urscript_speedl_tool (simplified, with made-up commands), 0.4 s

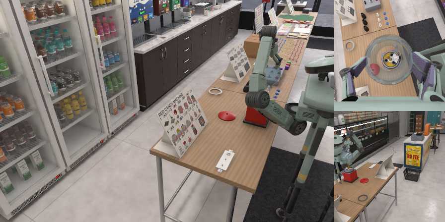R 599 562 1419, 30 86 41, 71 9 -70, 106. Base. Camera 998, -2 53 85, 100 3 0

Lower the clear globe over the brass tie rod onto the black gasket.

speedl(in_tool([-0.020, -0.021, 0.103, -0.17, -0.22, -0.07]), a=5)
rq_move(55)
set_base([0.000, 0.000, 0.000])
